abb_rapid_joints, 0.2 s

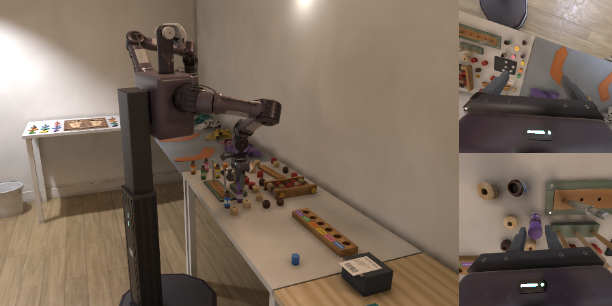R joints 82 42 -115 117 -65 -19 -10, 343 -155 98, 0 -1 -100, 14 99 -1, 40. L joints 5 135 3 116 -74 43 122, 371 397 444, 0 0 -100, 0 100 0, 110. Torso joints 840. Base. Camera -655 -1621 809, 51 80 -30, 84 -54 0
T_ROB_R: MoveAbsJ [81.8,42.4,-114.6,116.9,-65.3,-19.0,-10.1], vmax, fine, tool0;
T_ROB_R: g_MoveTo 39.5;
T_ROB_L: MoveAbsJ [5.0,134.8,2.6,116.1,-73.9,43.1,121.5], vmax, fine, tool0;
T_ROB_L: g_MoveTo 110.0;
Set_torso [839.6];
Set_base [0.0,0.0,0.0];

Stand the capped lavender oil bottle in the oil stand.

T_ROB_R: MoveAbsJ [84.4,41.1,-118.4,117.0,-62.8,-18.1,-38.7], vmax, fine, tool0;
T_ROB_L: MoveAbsJ [5.0,134.6,2.5,116.2,-73.7,42.8,121.7], vmax, fine, tool0;
Set_torso [841.3];
